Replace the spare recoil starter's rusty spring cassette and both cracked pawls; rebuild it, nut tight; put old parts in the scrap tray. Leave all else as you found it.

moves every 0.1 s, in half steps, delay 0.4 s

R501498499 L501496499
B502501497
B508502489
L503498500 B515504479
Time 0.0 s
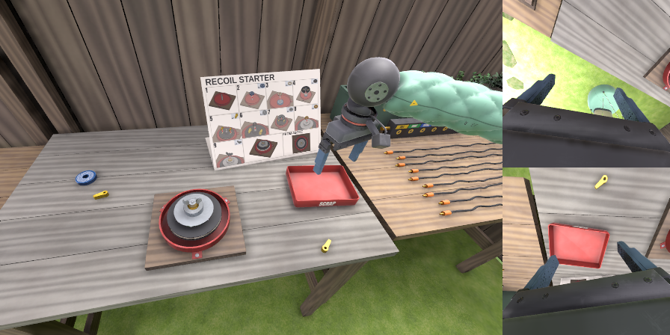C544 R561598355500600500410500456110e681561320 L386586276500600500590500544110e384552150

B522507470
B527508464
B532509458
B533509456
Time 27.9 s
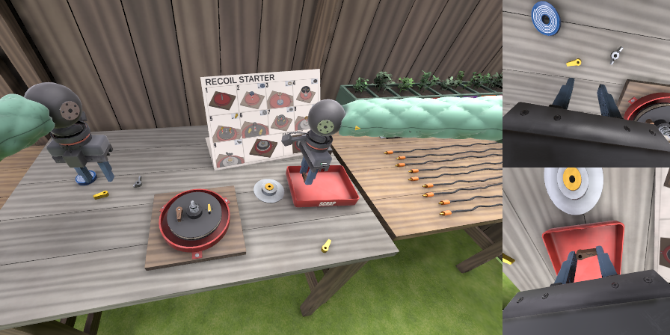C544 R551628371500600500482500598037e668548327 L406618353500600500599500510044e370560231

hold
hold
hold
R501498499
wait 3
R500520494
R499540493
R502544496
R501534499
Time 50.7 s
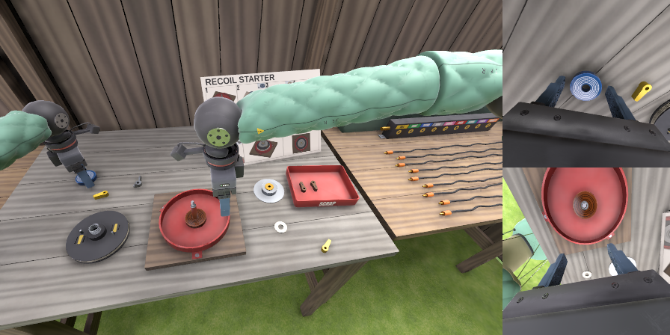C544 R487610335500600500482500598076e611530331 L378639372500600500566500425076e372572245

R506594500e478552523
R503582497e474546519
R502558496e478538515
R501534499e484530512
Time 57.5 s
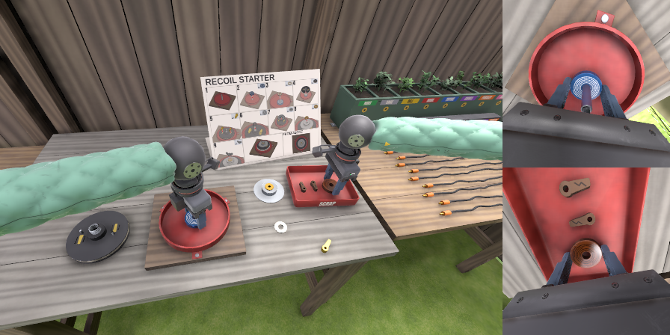C544 R575638372500600500482500598055e688558319 L471634335500600500566500425054e379557250

hold
R500498497500500500521 L500498497501500499522
hold
hold
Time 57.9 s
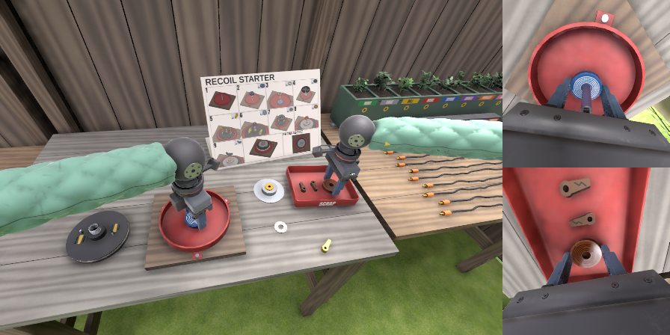C544 R575638372500600500482500598055e688558319 L471634335500600499566500425054e379557251

hold
R500492497 L501490499
R493464493e489484502 L501458499
R484438483e483470499 L500418497e510470496
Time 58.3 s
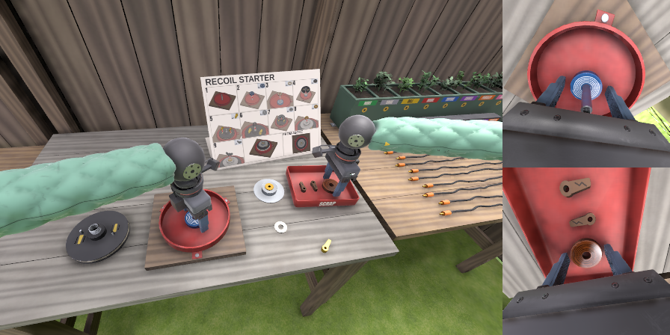C544 R575639372500600500482500598075e688558319 L471634335500600500566500425076e379557250

R456436459e469468508 L496388496e510460490
R430456434500500500480e453472520 L487378495e508462485
R413478422e437472529 L449406490e488486464
R410494419e431476532 L407450483500500500482e468518442
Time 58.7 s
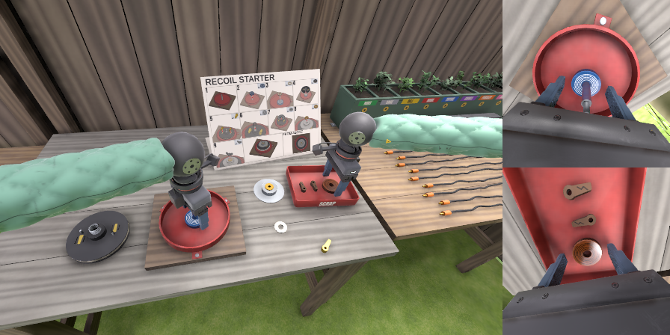C544 R573632371500600500482500598076e687555318 L471626335500600500566500425076e379554248

R406498418e424478533 L379492477e455542429
R406496418e420480532 L372518472e454554428
R411498417e417480531 L372530472e457558428
R416504420e416484530 L373530474e462558431
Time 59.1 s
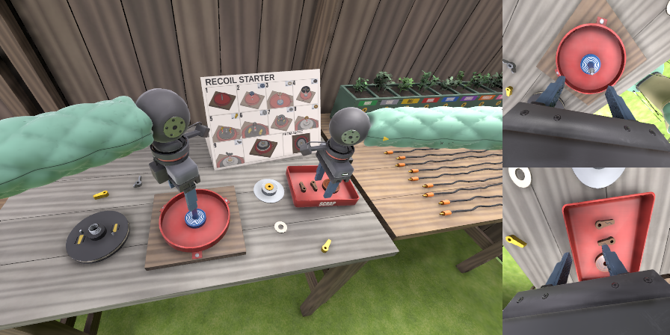C544 R559627358500600500482500598056e680549321 L464607333500600500566500425076e378549242

R438518440e430496528 L376530474e468556434
R466530464 L383530475e475552441
R488522484 L407532480500500503500e483542456
R499508496 L435532487
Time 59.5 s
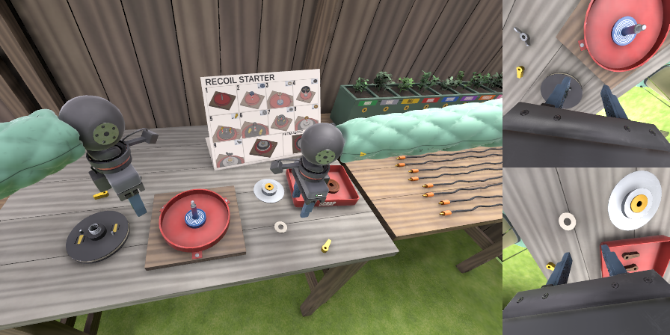C544 R537627339500600500482500598056e659541328 L433612328501600500566500425058e366562220

R503500500 L468522492
hold
hold
L504498499
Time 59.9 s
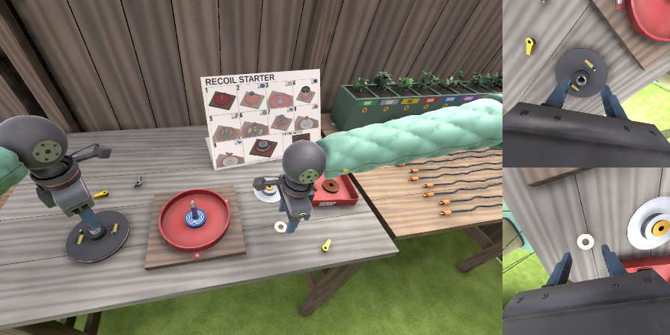C544 R532632334500600500482500598056e654542330 L412620324500600500566500425058e362572208

hold
hold
hold
hold
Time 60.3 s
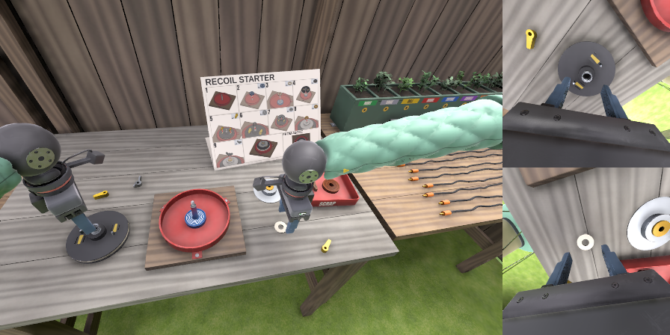C544 R532632334500600500482500598056e654542330 L411621323500600500566500425058e361573207

hold
R504498499 L504494499
R506498500
hold
L503496500
hold
R500500497 L501500499
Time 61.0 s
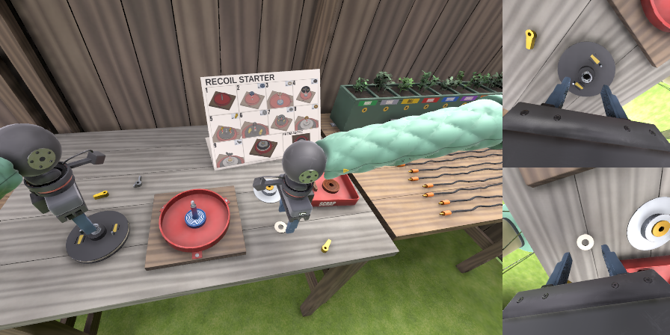C544 R532632334500600500482500598056e654542330 L411621323500600500566500425058e361573207

R493516496 L503512497
R487532495 L503528497
R490534498 L501542499
R496526498 L503550500
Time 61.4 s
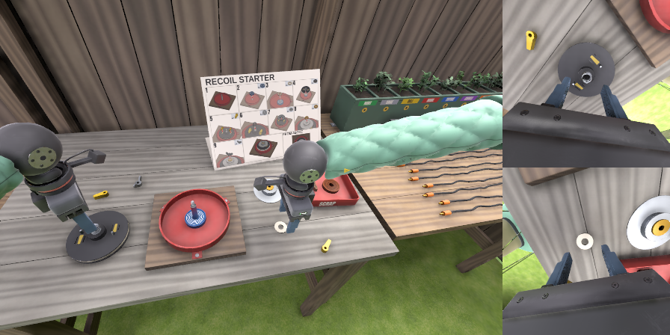C544 R532632334500600500482500598056e654543330 L411621324500600500566500425058e361573207

R501516499 L504542499e500508511
R503506497 L503530497e501500510
R503500497 L503514497
L501508499
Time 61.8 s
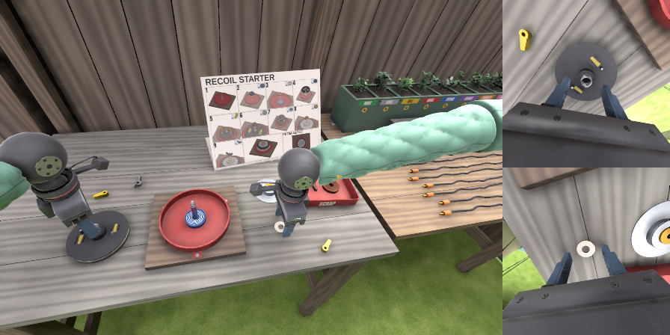C544 R530638334500600500482500598056e651546333 L411629323500600500566500425058e361576207

hold
L501498499
R501498499
hold
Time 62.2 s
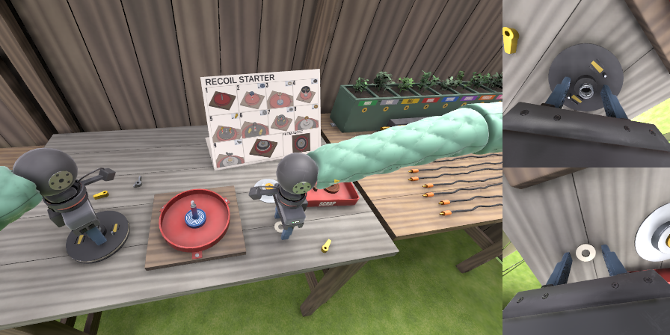C544 R530640334500600500482500598056e651546333 L411635323500600500566500425058e361576207

hold
R501498499500500500460
R501498499500500500460
R503498497501500501460
R503496497501500501460
R501496499500500500490
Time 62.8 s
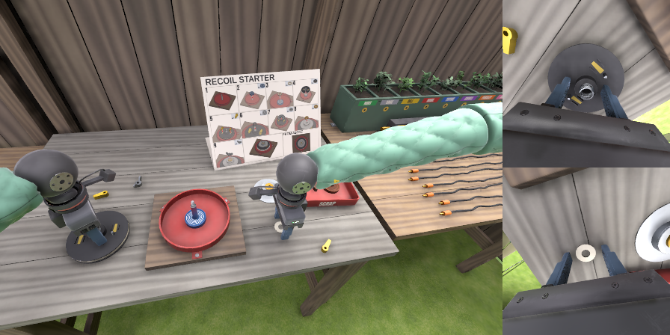C544 R530640334500600500482500598056e650546333 L411636323500600500566500425058e361577207

R501498499500500500490
R496482498500500500490
R483450499e480478497
R455430499e453468500
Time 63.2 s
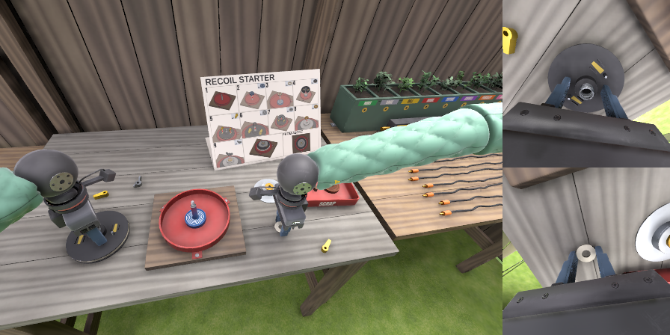C544 R530640334500600500482500598034e651546333 L411636323500600500566500425058e361577207

R421430498e419470507
R397442501e395480514
R387450502e386486514
R385452501e384490511
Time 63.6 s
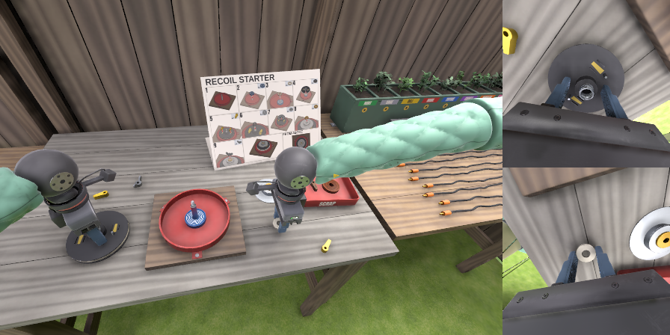C544 R525632334500600500482500598034e647541332 L411635323500600500566500425058e361576207

R387452499e382492506
R387452499e384494502
R390454499e384498499
R401466500e394504498
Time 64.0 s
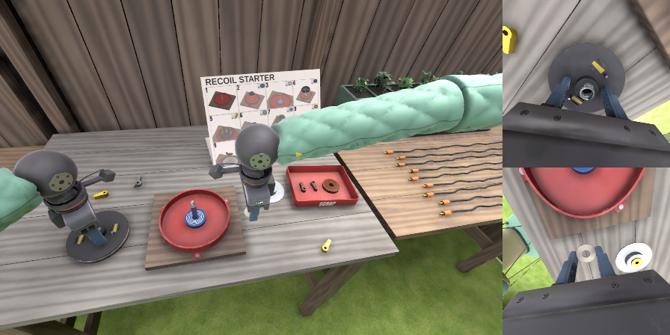C544 R505622334501600500482500598034e631537334 L411636324500600500566500425058e361577207

R421484500
R450498500
R480500499 L504496499
hold
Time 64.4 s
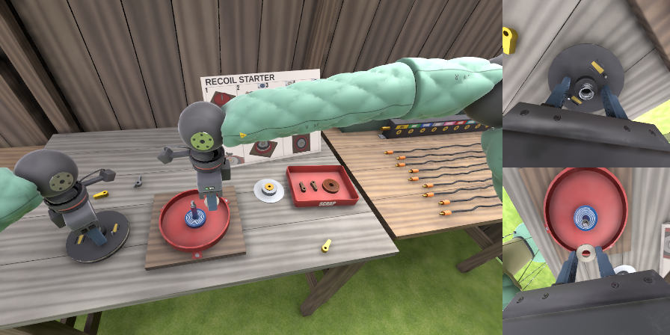C544 R478612335501600500482500598034e603534333 L411636323500600500566500425058e361576208

R504498499
hold
hold
hold
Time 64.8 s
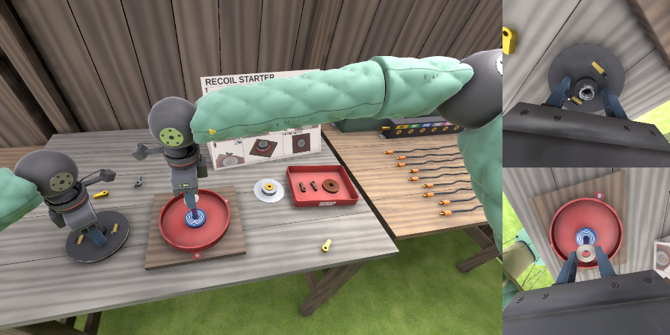C544 R471613335500600500482500598034e597535333 L411636324500600500566500425058e361576208

R503498497
hold
hold
hold
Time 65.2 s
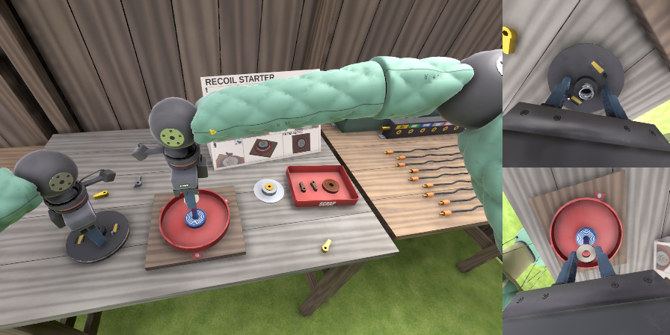C544 R471613335500600500482500598034e596535333 L411636323500600500566500425058e361576207

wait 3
R504516499
R504532499
R503538500
R501534499
R503544497
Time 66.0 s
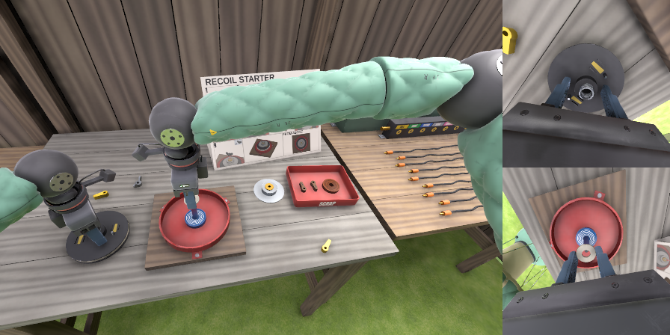C544 R471614335500600500482500598034e596535333 L411636323500600500566500425058e361576208

R503556497e481532512
R503550497
R501530499
R503514500
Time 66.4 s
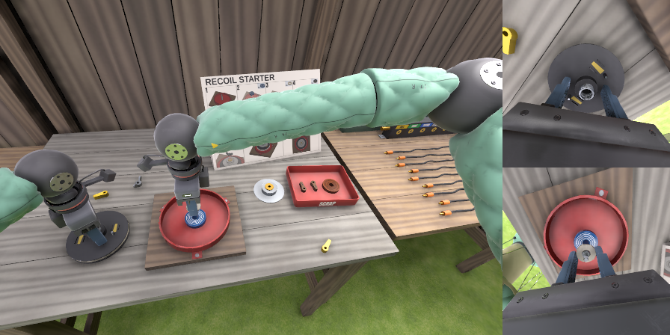C544 R471623335500600500482500598034e595540335 L411636323500600500566500425058e361576208

R503504500
hold
R503498497
hold
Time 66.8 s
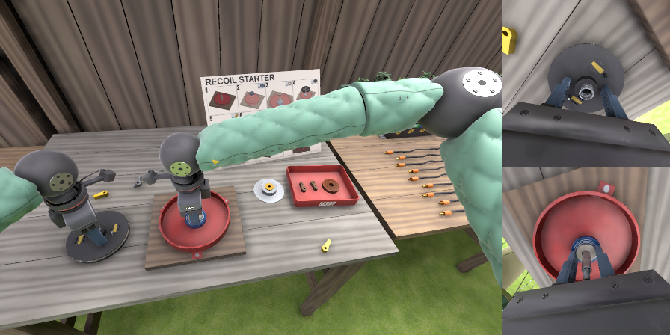C544 R471632335500600500482500598034e594543336 L411636323500600500566500425058e361577208

hold
R501498499500500500522 L501496499500500500460
L501496499500500500460
L501496499500500500460
L503496497500500500460
L503496497500500500490
L501496499500500500490
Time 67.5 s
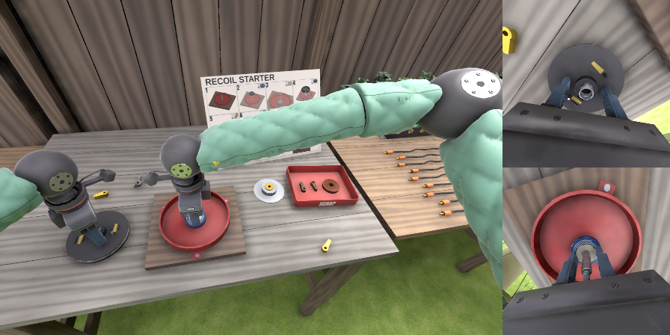C544 R471632335500600500482500598034e594543337 L411636323500600500566500425058e361577207

R503492497 L503496500500500500490
R503458497
R504420499 L504492499
R510388499e508460482 L516466499
